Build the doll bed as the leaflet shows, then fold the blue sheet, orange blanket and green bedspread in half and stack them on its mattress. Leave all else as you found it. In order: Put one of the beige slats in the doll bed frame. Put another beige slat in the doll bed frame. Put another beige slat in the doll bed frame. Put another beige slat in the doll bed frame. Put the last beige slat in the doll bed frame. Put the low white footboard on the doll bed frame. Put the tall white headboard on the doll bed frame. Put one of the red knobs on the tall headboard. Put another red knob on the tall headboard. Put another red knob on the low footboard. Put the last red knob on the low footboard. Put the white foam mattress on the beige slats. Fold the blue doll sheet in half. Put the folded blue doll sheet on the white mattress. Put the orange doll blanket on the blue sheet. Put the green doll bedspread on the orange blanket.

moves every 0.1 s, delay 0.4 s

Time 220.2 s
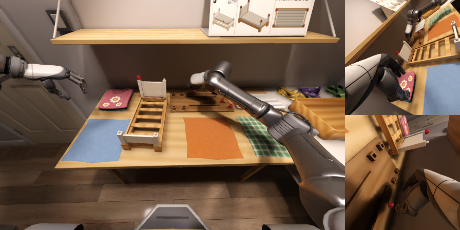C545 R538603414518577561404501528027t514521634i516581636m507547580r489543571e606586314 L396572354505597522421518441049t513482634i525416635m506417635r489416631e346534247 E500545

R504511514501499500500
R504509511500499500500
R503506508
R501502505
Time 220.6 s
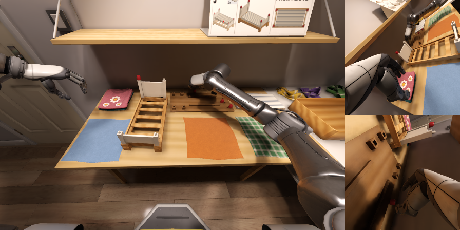C545 R539609422517577561403500526027t514521634i516581636m507547580r489543571e603586316 L396572354505597522421518441049t513482634i525416635m506417635r489416631e346534247 E500545

R500500501
R501499499
hold
hold
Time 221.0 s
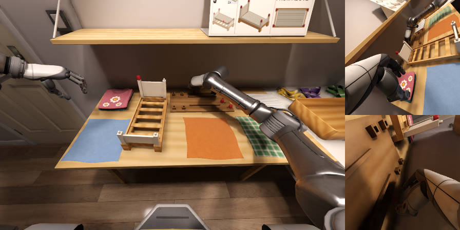C545 R541613427516577561403501525027t514521634i516581636m507547580r489543571e600586317 L396572354505597522421518441049t513482634i525416635m506417635r489416631e346534247 E500545

R501499500499499500500
R502500501497497501500i500499500
R502500502495495501500
R502501503492494501500t500501500
R502501504490492502500
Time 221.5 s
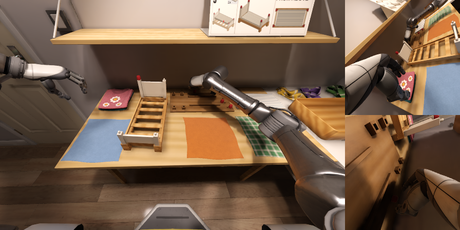C545 R541613427516577561403501525027t514521634i516581636m507547580r489543571e600586318 L396572354505597522421518441049t513482634i525416635m506417635r489416631e345534247 E500545

R502501505489492502500
R502501504490493502500
R501501503492494501500
R501502503494495501500i500499500
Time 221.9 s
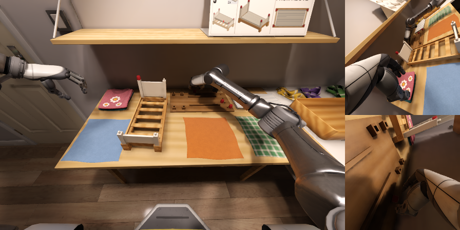C545 R541614428510583555401501517027t514521634i516580636m507547580r489543571e597580321 L396572354505597522421518441049t513482634i525416635m506417635r489416631e345534247 E500545

R501503502496497501500
R501504501498498500500
R502504501t500501500
R501504500
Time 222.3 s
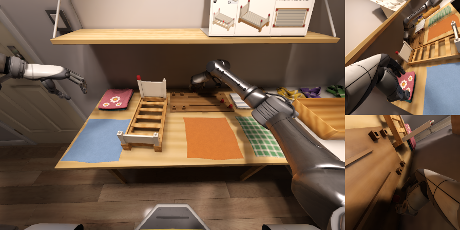C545 R541615430503590544400500506026t514522634i516580636m507547580r489543571e589574327 L396572354505597522421518441049t513482634i525416635m506417635r489416631e346534247 E500545

R501505500
R501505500
R500504500
R501502500
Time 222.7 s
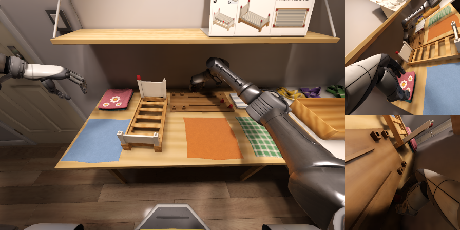C545 R541618431501591541400500503025t514522634i517580636m507547580r489543571e586573328 L396572354505597522421518441049t513482634i525416635m506417635r489416631e346534247 E500545

R501500499
hold
hold
hold
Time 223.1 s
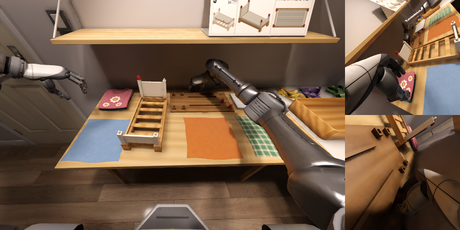C545 R541620432501591541400500503025t514522634i517580636m507547580r489543571e584574328 L396572354505597522421518441049t513482634i525416635m506417635r489416631e346534247 E500545

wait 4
Rt500502500i499496500
Rt501505500i500494500
Ri500493499
Rt501504500i500493499
Rt501504500i500494500
hold
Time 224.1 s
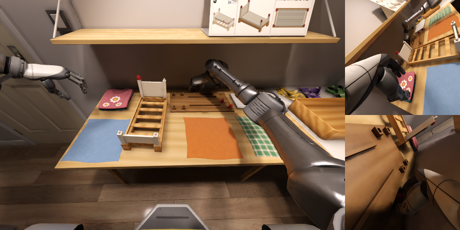C545 R541620432501591541400500503022t514524634i516577636m507547580r489543571e584574328 L396572354506597522421518441049t513482634i525416635m506417635r489416631e346534247 E500545

Rt500504500i500496500
Rt501504500i501494500
Rt501504500i501494500
Rt500501500i500499500
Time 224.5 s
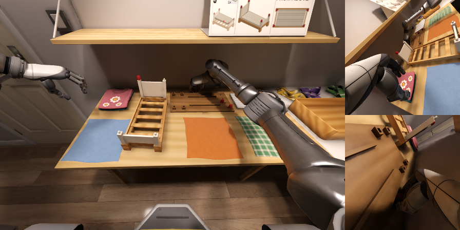C545 R541620432501591541400500503013t515529634i516569636m507547580r489543571e584574328 L396572354506597522421518441049t513482634i525416635m506417635r489416631e346534247 E500545

Rt500505499i500495498m500500499r500500499
Rt501509497i501491496m500500497r500500497
Rt501512497i502489496
Rt501511497m500500496r500500497
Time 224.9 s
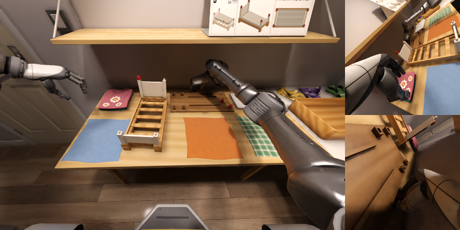C545 R541620432501591541400500503009t515531635i517566636m507547580r489543571e584574328 L396572354506597522421518441049t513482634i525416635m506417635r489416631e346534247 E500545

Rt501512497i502489497m500500497r500500497
Rt501512497m500500497r500500497
Rt501512497m500500497r500500497
hold
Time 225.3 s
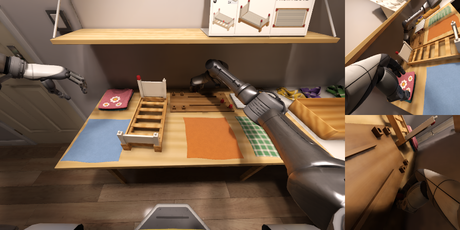C545 R541620432501591541400500503008t516532634i517565635m507547577r489543568e584574328 L396572354506597522421518441049t513482634i525416635m506417635r489416631e346534247 E500545

Rt501511497m500500497r500501497
hold
Rt501511497m500500497r500501497
R501498498
R501495498t501511497m500500497r500501498
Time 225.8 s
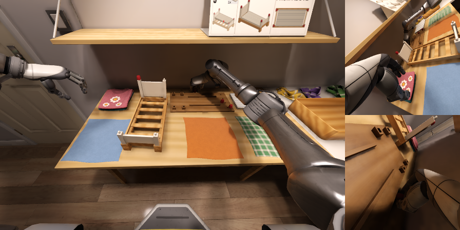C545 R541620432501591541400500503008t516532634i517565635m507548573r489544564e584574328 L396572354505597522421518441049t513482634i525416635m506417635r489416631e346534247 E500545

R500490497
R499484495
R498480493502501500500t501511497m500501499r500501500
R493476488505503500500e521500493
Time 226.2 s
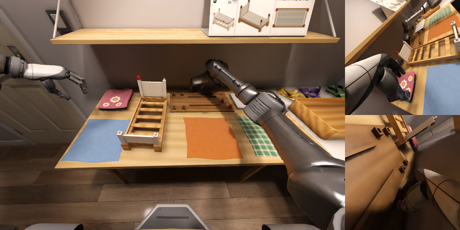C545 R541619432501591541400500503008t516532634i517565635m507548570r489545561e585573328 L396572354505597522421518441049t513482634i525416635m506417635r489416631e346534247 E500545

R489474483508505499500
R485472479511506499500
R481472476513507499500
R479471474513507499500
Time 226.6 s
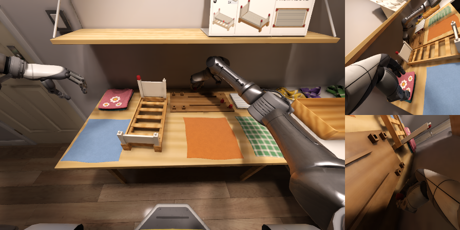C545 R539611429503590545400500506008t516533634i517565635m507548568r489546560e591573326 L396572354506597522421518441049t513482634i525416635m506417635r489416631e346534247 E500545

R479471474513507499500
R478472476513508499500
R478474478512508499500
R477477479509506499500
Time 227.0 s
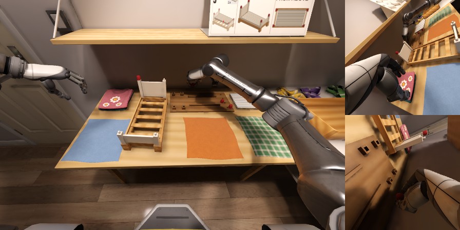C545 R531598420510580559401501516008t516533634i517565635m507549568r489546560e602576320 L396572354506597522421518441049t513482634i525416635m506417635r489416631e345534247 E500545

R476480482505505500500
R475483484503505500500
R474485485501505500500
R474485485500505500500
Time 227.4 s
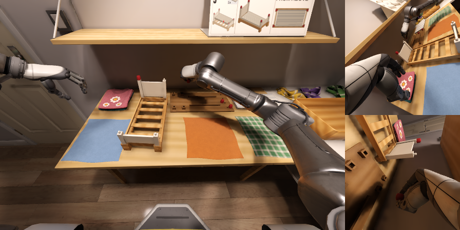C545 R522587411519569570404499527008t516533634i517565635m507549568r489546560e601580319 L396572354506597522421518441049t513482634i525416635m506417635r489416631e345534247 E500545

R474485485500505500500
R474486485500504500500
R474486486500504500500
R476488489500504499500
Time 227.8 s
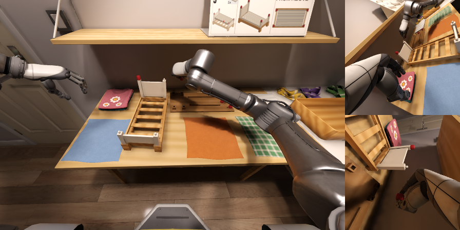C545 R510580404524567570406498534008t516533634i517565635m507549568r489546560e592579324 L396572354505597522421518441049t513482634i525416635m506417635r489416631e346534247 E500545

R478491492500504499500
R481496497500503500500
R484499501
R486500503500501500500
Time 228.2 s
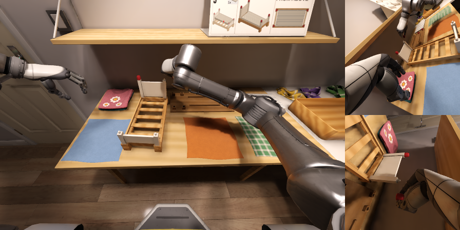C545 R499574399529567568408498540008t516533634i517565635m507549568r489546560e581576329 L396572354505597522421518441049t513482634i525416635m506417635r489416631e346534247 E500545

R488501503500502500500
R490501502
R494500501
R498499500501500501500
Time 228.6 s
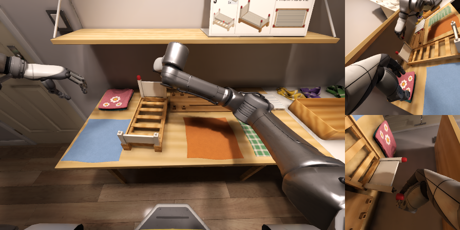C545 R491574399532567567410499543008t516533634i517565635m507549568r489546560e573575331 L396572354505597522421518441049t513482634i525416635m506417635r489416631e346534247 E500545

hold
hold
R501500498
R500501498
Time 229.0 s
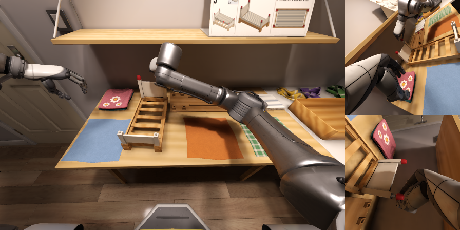C545 R488574400532567567411498545008t516533634i517565635m507549568r489546560e570574331 L396572354506597522421518441049t513482634i525416635m506417635r489416631e346534247 E500545

R500501498
R501501499
R501501499
R501501499
R501501499
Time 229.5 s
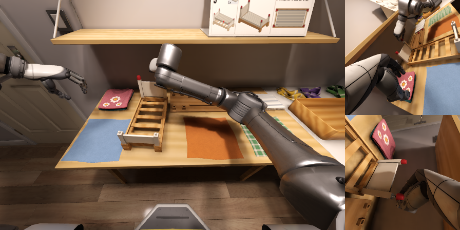C545 R487575400532567567411498545008t516533634i517565635m507549568r489546560e570575331 L396572354505597522421518441049t513482634i525416635m506417635r489416631e346534247 E500545

R501501499
R501502499
R501502499
hold
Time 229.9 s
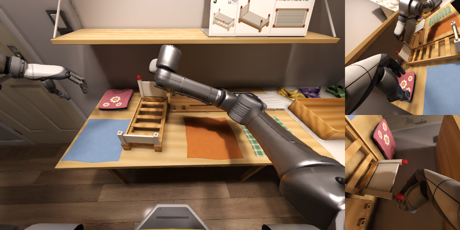C545 R487576400532567567411498545008t516533634i517565635m507549568r489546560e570576331 L396572354506597522421518441049t513482634i525416635m506417635r489416631e346534247 E500545

hold
R502500499
R502499499
hold
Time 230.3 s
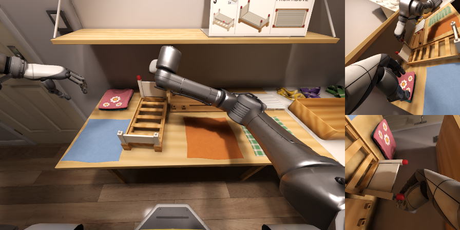C545 R487576400532567567411498545008t516533634i517565635m507549568r489546560e570576331 L396572354505597522421518441049t513482634i525416635m506417635r489416631e346534248 E500545

R502499499
hold
Rt503509498i501491497
Rt502506499i500495499
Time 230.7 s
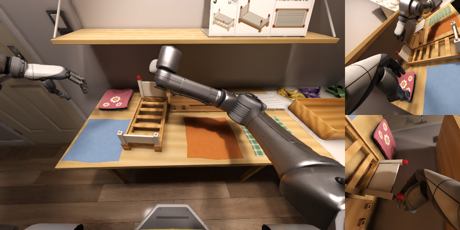C545 R487576400532567567410498545008t516533634i517565635m507549568r489546560e570576331 L396572354506597522421518441049t513482634i525416635m506417635r489416631e346534247 E500545

Rt502505499i500496499m500500502r500500501
Rt502505499m500499503r500499502
Rt503505499r500499503
Rt503505499i501494498m499500502
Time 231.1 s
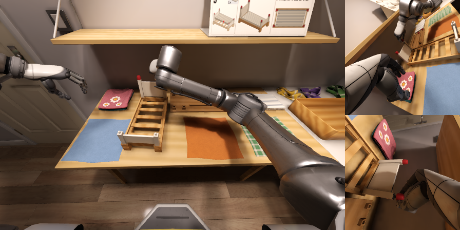C545 R487576400532567567411498545008t516533634i517565635m507549568r489546560e570576331 L396572354506597522421518441049t513482634i525416635m506417635r489416631e346534247 E500545

Rt503506499i501493498
R501500499t503506499
R502501499t503507498i501493498r500500499
Rt503507498m500500499
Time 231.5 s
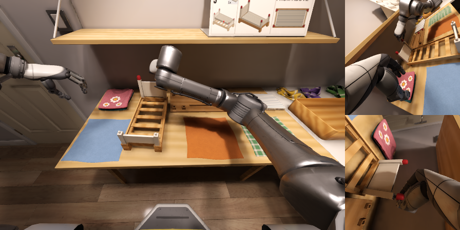C545 R487576400532567567411498545008t516532634i517566636m507548570r489545563e570576331 L396572354505597522421518441049t513482634i525416635m506417635r489416631e346534247 E500545

R501501499t503507498i501492498
Rt502507499r500501499
R501501499t502507499m500500499r500501499
R502502499t502509498i501490497m500501499r500501498
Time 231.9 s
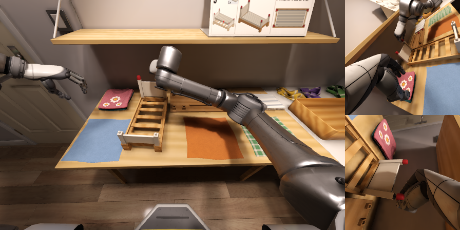C545 R488576400532567567411498545008t516533634i517566635m507548571r489545563e570576331 L396572354505597522421518441049t513482634i525416635m506417635r489416631e346534247 E500545

Rt503510497m500501498
Rt503512497i502488496
R501501499t503512497i502487496
hold
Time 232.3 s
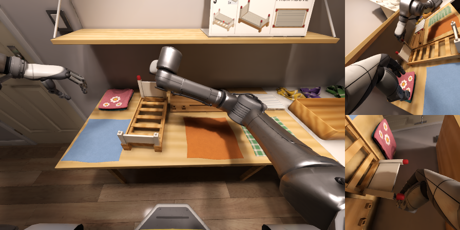C545 R488577400532567567411498545008t516533634i517566635m507548570r489546562e570577331 L396572354506597522421518441049t513482634i525416635m506417635r489416631e346534248 E500545

Rt503514496i503485495
R501501499t503517495i503483494
R501502499i503482494
R501503499t503518495
R501503499
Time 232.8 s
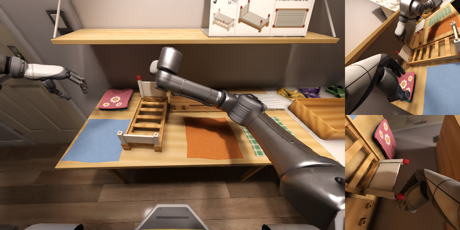C545 R488577400532567567411498545008t516533634i517565635m507549568r489546560e570577331 L396572354506597522421518441049t513482634i525416635m506417635r489416631e346534248 E500545

hold
hold
hold
R501500499t501509497i501491497
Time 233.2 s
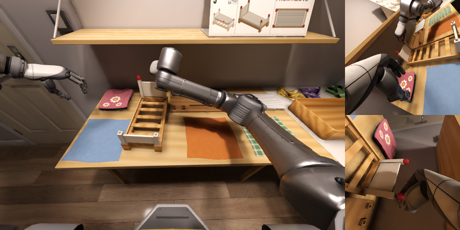C545 R488577400532567567411498545007t516533634i517564635m507549568r489546560e570577331 L396572354505597522421518441049t513482634i525416635m506417635r489416631e346534248 E500545

R501499499t500500499i500500501
Rt500499500i500501500
hold
R501499499t500499500i500500499
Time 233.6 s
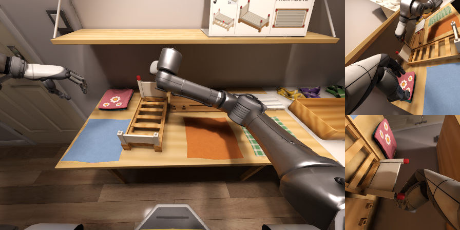C545 R488577400532567567411498545008t516533634i517565636m507549568r489546560e570577331 L396572354506597522421518441049t513482634i525416635m506417635r489416631e346534248 E500545

Ri500501500
Rt499496500i499505500m500500501r500500501
Rt499495500i499508500m500501504r500498505
Rt499496500i499506500m500498507r500499506
Rt500499500i500503500m500498508r500499506
Rm500499506r500499506
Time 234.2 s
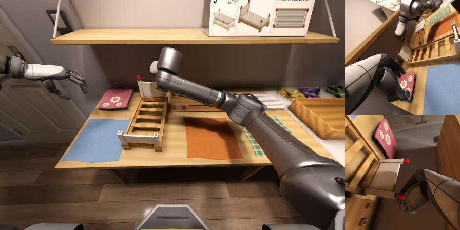C545 R488577400532567567411498545012t515530634i517567636m507549568r489546561e570577331 L396572354506597522421518441049t513482634i525416635m506417635r489416631e346534247 E500545

Rm500501504
R501498499m500500502r500499503
R501494499498500501500m500500502
R501490499496500501500m500500502
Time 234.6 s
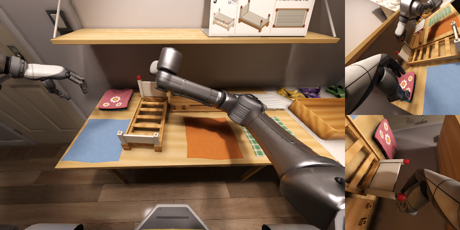C545 R488577400532567567411498545017t515527634i516574636m507547576r489545568e570577331 L396572354506597522421518441049t513482634i525416635m506417635r489416631e346534247 E500545

R501489499496500502500m500500502
R501489499497500502500t500501500i500498500
R501489500498500501500t501504500i500495500
R501491499i500495500
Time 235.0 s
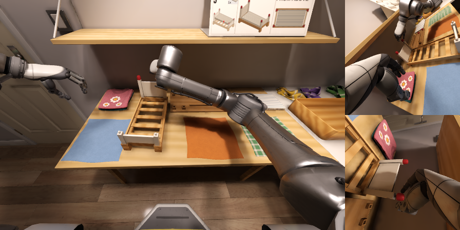C545 R488575400532569565411499545017t515527634i516574636m507547579r489544571e570575331 L396572354505597522421518441049t513482634i525416635m506417635r489416631e346534247 E500545

R501494499i500494500
Rt500503501i500494500
Ri500494500
Rt501504500i501494500
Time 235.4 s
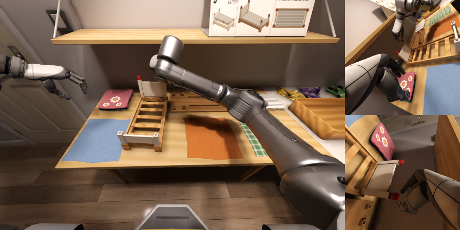C545 R488571400530572563411499545012t515530634i517570636m507547580r489544571e569572332 L396572354505597522421518441049t513482634i525416635m506417635r489416631e346534247 E500545

Rt501506500i501494500
Rt501506500i501494500
Rt501505500i501494500
Rt501505500
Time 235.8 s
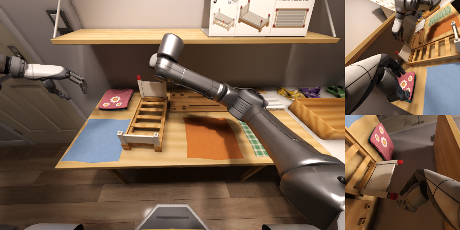C545 R488571400530572563411499545006t516533635i517563636m507547580r489544571e569572332 L396572354505597522421518441049t513482634i525416635m506417635r489416631e346534247 E500545

Rt501505500
Rt501505500i500498500
Rt500502499
Rt501508497i501490497m500500499r500500499
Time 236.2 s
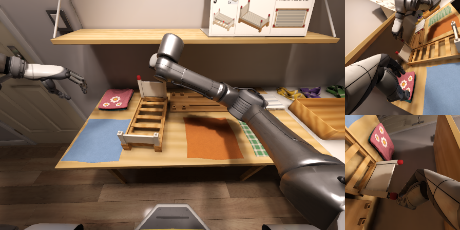C545 R488571400530572563411499545000t517540635i518557636m507547580r489544571e569572332 L396572354506597522421518441049t513482634i525416635m506417635r489416631e346534247 E500545

Rt501511496i502489496m500500496r500500497
Rt501505499i501496499
Ri500499500m500500496r500500497
Rt501504499i500501500m500500499r500500499
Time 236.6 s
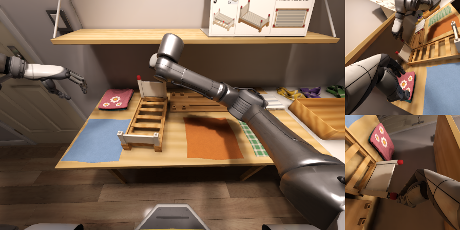C545 R488571400530572563411499545000t517542635i518554635m507547580r489544571e569572332 L396572354506597522421518441049t513482634i525416635m506417635r489416631e346534247 E500545

Rt501506498i500497499
hold
R501500499m500500499r500501499
R501501499
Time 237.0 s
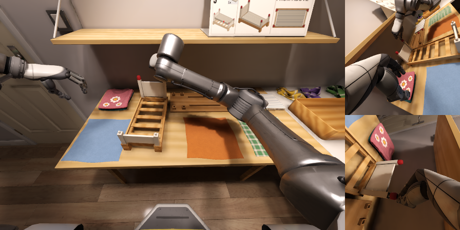C545 R488571400530572563411499545000t517542635i518555636m507547575r489544567e569572332 L396572354506597522421518441049t513482634i525416635m506417635r489416631e346534247 E500545

R501502499m500500498r500501498
Rt502508497i502492497m500500499r500500499
R502502499t503516494i503484493m500500498r500500499
R502503499t505524490i505476489m500500497r500500498
R501504499t503528488i505473486m500500497r500501497
